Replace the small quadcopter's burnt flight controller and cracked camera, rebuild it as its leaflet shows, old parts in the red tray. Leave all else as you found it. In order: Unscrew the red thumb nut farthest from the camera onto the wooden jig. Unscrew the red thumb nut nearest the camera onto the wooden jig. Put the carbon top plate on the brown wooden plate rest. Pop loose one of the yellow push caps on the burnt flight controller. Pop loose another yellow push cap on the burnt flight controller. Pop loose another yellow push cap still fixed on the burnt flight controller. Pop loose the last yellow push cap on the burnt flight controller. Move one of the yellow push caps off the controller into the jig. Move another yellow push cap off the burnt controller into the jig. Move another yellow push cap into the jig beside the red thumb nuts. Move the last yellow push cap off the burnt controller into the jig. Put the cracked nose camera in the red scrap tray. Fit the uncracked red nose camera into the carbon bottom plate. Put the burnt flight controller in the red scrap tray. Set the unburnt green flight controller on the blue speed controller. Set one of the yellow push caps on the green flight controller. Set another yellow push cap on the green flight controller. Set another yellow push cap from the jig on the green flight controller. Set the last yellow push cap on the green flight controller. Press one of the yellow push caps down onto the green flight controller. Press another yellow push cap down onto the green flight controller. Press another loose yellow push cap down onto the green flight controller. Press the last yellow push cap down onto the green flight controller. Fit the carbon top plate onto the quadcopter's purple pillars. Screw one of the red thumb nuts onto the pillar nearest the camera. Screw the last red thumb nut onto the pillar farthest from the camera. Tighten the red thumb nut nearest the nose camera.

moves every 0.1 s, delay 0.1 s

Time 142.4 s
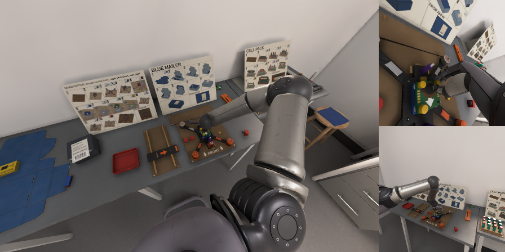C556 R526658351499600500540500592008t512528604i520549606m506549606r492534555e563559308 E478555

Rt501511496i499494498m499493497
Rt501511495i499494497r500500497
Rt501512496i499492497m500493497
Rt501511496r500500498
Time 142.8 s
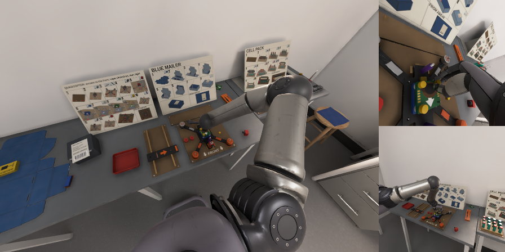C556 R526658351499600500540500592004t513531603i520548605m505547605r492534553e563559308 E478555

Ri499493498r500500498
Ri499494498r500500498
Rr500500498
hold
Rr500501498
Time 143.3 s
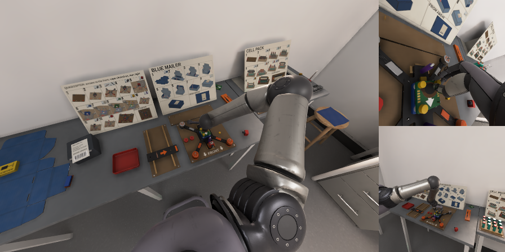C556 R526658351499600500540500592004t513531603i520547605m505547605r492534550e563559308 E478555

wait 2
R499496499
R500492500t500511497r500501499
R503489501
R507488503
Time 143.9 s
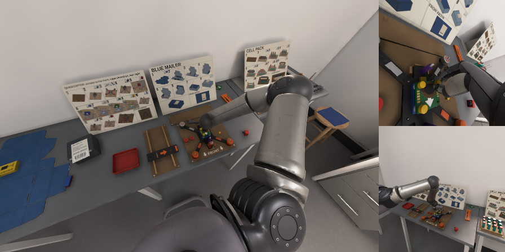C556 R526658351499600500540500592004t513531604i520547605m505547605r492535548e564558308 E478555

R518490508
R528496513t500510496m500495498r499501500
R536505517t500509496
R538516518t500508497i499495498m500496498
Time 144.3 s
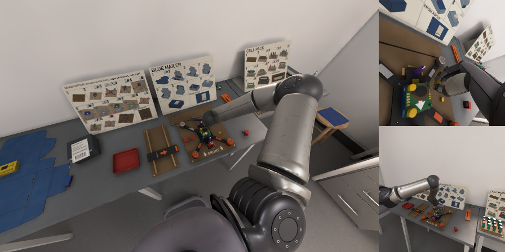C556 R530655354499600500540500592004t512530604i520547605m505547605r492536547e567557306 E478555

R530525514t501509497m499495498e509519500
R519531509t501511496i498495498m499494498
R509530503t501512496
R503524501t501509497i499496498m500495498
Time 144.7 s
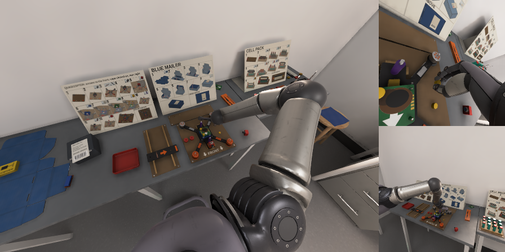C556 R540661358499600500540501592004t512530604i520547605m505547605r491537547e571561305 E478555

R501515500t500503499i500498499m500499499
Rt500499500i501500500m500501500
Rt500498500i500502500m500502500
R499500499t500497500i500503500m500503500
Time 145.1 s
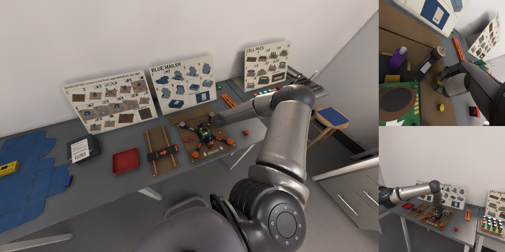C556 R541667359500600500540500592006t512529604i520548605m505548606r491537547e569565307 E478555

Rt500496500i500504500m500504500
Rt500494500i500507500m500509499r500499503
Rm500507500r501498505
Rt501497501r501498506
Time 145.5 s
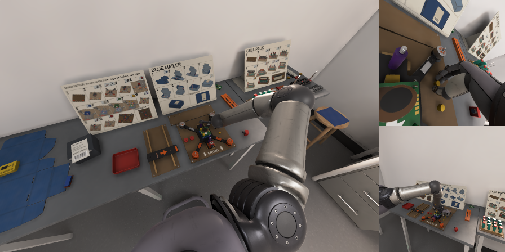C556 R541668359499600500540500592015t512525604i520553605m505553605r491536548e569565307 E478555

Ri500502501r500499505
hold
hold
hold
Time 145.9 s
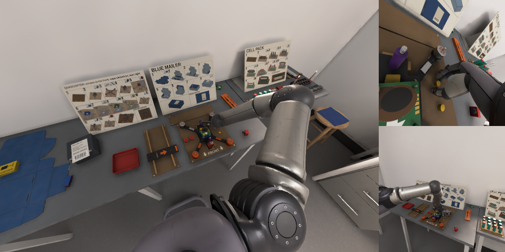C556 R541668359499600500540500592023t513522605i520557606m505557605r491534555e569565307 E478555

R500490499
R499480499
R498466499500497500500
R496458498500491500500
R488459494500475500500e523478477
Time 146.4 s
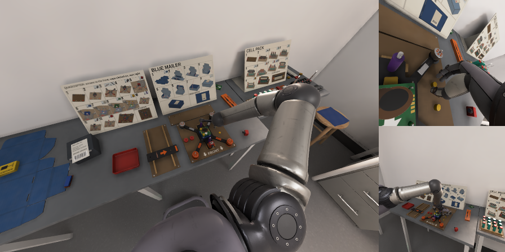C556 R541663359499600500540500592023t513522605i520557606m505557605r491534555e571562305 E478555

R480467490500457500500
R473480487500443500500
R469489486501434500500
R467495485501430500500
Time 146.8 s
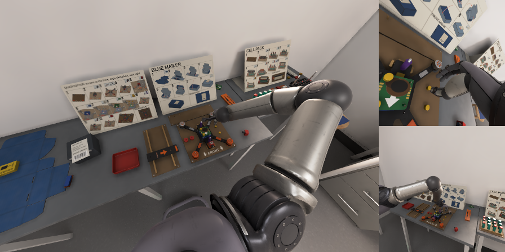C556 R536652357499600500505500600023t513522605i520557606m505557605r491534555e577555299 E478555

R467498484501429500500
R468499484500430500500
R470499484500433500500
R473500486499439499500e471497518
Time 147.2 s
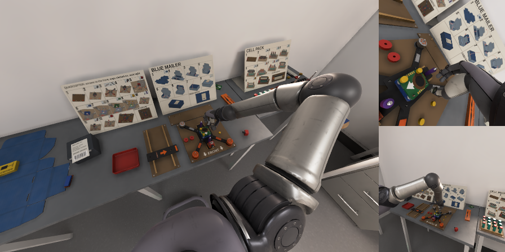C556 R526651353500600501435499576023t513522605i520557606m505557605r491534555e574551299 E478555

R477500487499448499500e472501518
R481501490499459500500e477504515
R486502492499469500500e483506512
R491502495500481500500e490506508
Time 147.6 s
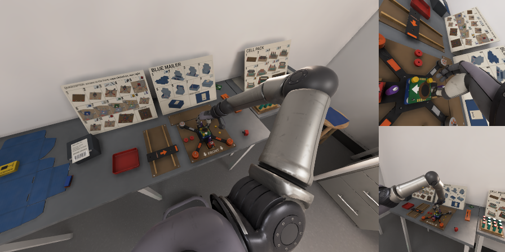C556 R519651349500600500404500527023t513522605i520557606m505557605r491534555e566551304 E478555

R495501497500490500500e494504505
hold
hold
hold
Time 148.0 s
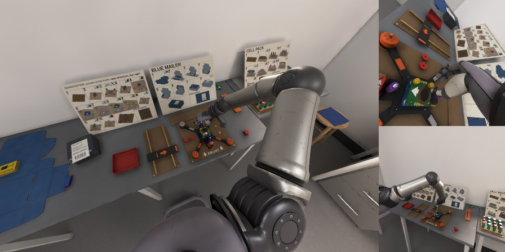C556 R517652348500600500401500510023t513522605i520557606m505557605r491534555e563552306 E478555

hold
R500507499
R500514499
R501518499
R500517499t500506500i500495500m500496500
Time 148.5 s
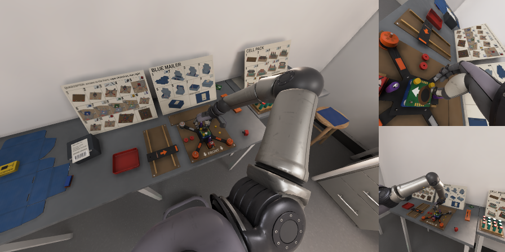C556 R517654348500600500401500510023t513522605i520557606m505557605r491534555e563553307 E478555

R500511499i500494500m500495500
Rt500506500i500493500m500495500
Rt500505500i500495500m500495500
Rt500504499i499497499m500498499
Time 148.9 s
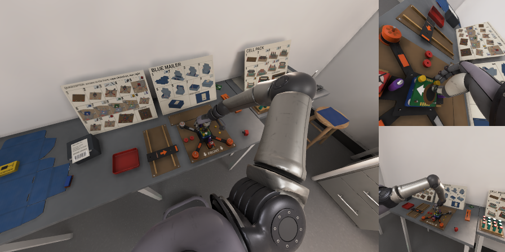C556 R517658347500600500401500510012t513527605i520551606m505553605r491534555e563557308 E478555

Rt500508497i499495498m500496498r500500499
Rt501513495i499493497m500494497r500500498
Rt501514495i499493498m500493498
Rr500500498
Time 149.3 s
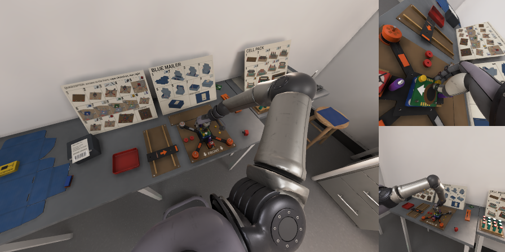C556 R517658348500600500401500510005t513531604i520548605m505550604r491534554e564557308 E478555

Rr500500498
Rr500500498
Rt501508497i499496498m499496498r500500498
Rr500500498
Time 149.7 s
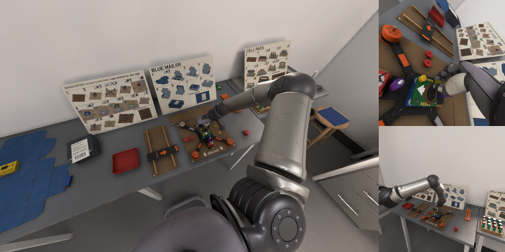C556 R517658348500600500401500510004t513531604i520547605m505549605r491534551e564557308 E478555

Ri499496499r500501498
Rr500501498
hold
R499496500r500501498
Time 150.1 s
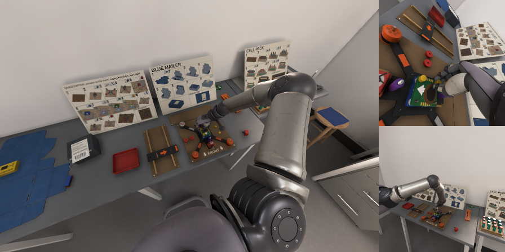C556 R517658348500600500401500510004t513531604i520547605m505549605r491535549e564557308 E478555

R498492500
R494489499500498500500
R487488498500496500500
R474491496500491500500
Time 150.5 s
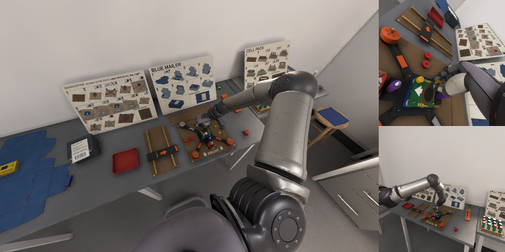C556 R516656348500600500400500509004t513531604i520548605m504549605r491536547e563556307 E478555

R461495495500487500500
R450503494500483500500
R446513493500481500500
R455524494500485500500
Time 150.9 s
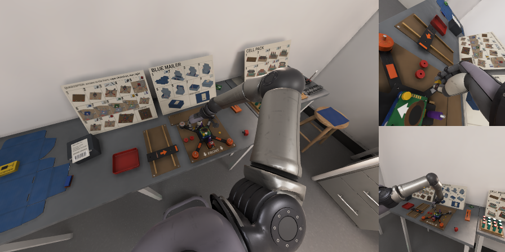C556 R505655346500600500400500496004t513531604i520548605m504549605r491536547e557555310 E478555

R469532495500490500500
R484532496t500510497i499494497
R493527497t500508498i499495498
R498517498t500503499i500499499m500499499
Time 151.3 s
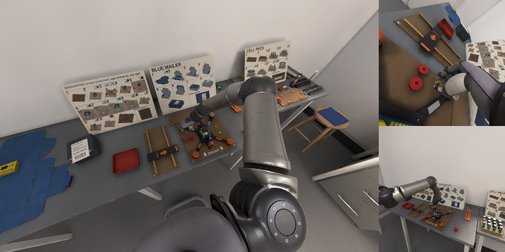C556 R496664345500600500401500484004t513531604i520547605m504549605r491536547e548563314 E478555

Rt501499500i500502501m500501500
Rt501498500i500503501m500502500
Rt500497500i500504500m500503500
Rt500496500i500504500m500504500
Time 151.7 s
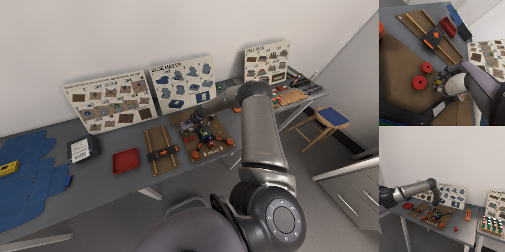C556 R495668345500600500401500484008t513529604i520549606m504551605r491536547e547567315 E478555

Rt500494500i500509500m500506500r500499504
Rt500495500
Rt500496500i500507500r500499504
Rm501501501r500499504
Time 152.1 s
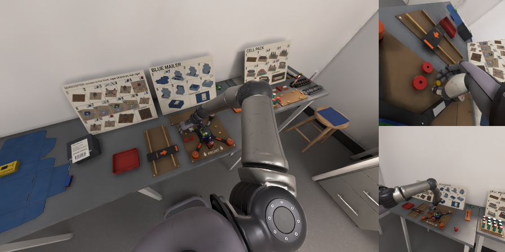C556 R495668345500600500401500484021t513523604i520557605m505556605r491535550e547567315 E478555

Rr500499504
hold
Ri500499500r500500502
Ri500498500
Ri500498500
Rm500501500
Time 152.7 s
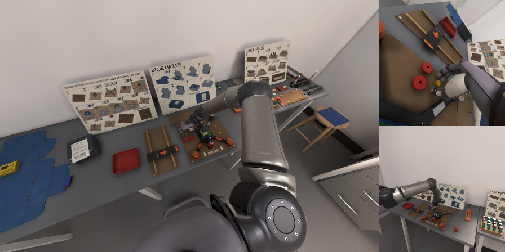C556 R495668345500600500401500484023t513522604i520558605m505557605r491534555e547567315 E478555

Ri500499500
R499498499
R499491499
R499481499500499500500e498483497
R501469499500498500500
R505460498500493500500
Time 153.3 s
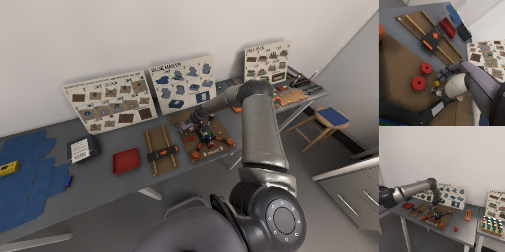C556 R495666345500600500401500484023t513522604i520557605m505558605r491534555e547565315 E478555

R518460495500479500500
R532465491500463500500
R544477488500451500500
R549487487500445499500
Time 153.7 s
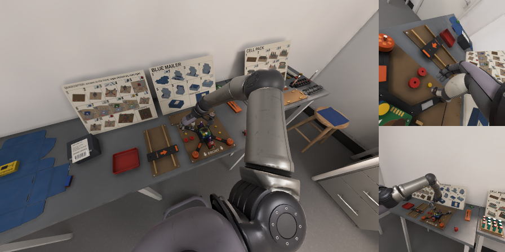C556 R499654344499600500406500467023t513522604i520557605m505558605r491534555e548556313 E478555

R548495487500447499500
R543498488499452499500
R534501490499461499500
R525502492499471499500
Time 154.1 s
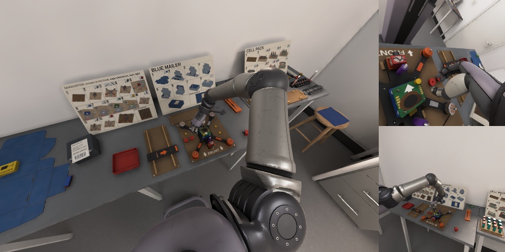C556 R514651340499600501437500422023t513522604i520557605m505558605r491534555e550557312 E478555

R515502495500482499500
R508501497
R503500498500496500500
hold
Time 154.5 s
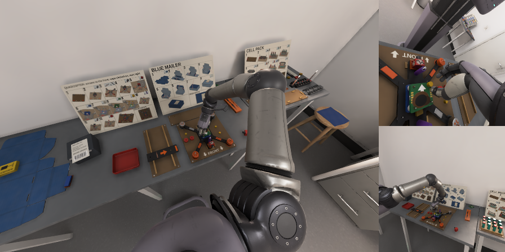C556 R520652339500600500459500409023t513522604i520557605m505558605r491534555e549558313 E478555

hold
hold
R499507499500500499500
R500514499
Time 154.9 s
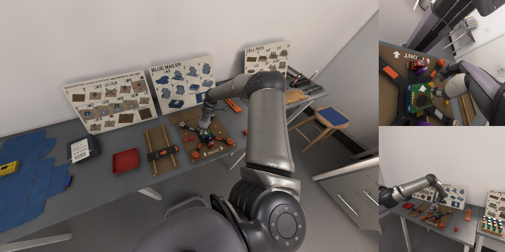C556 R521652338499600500460500408023t513522604i520557605m505558605r491534555e549558313 E478555

R500518499
R500517499t500503500i500496500m500495500
Rt500504500i500495500
R499506499i500495500m500494500
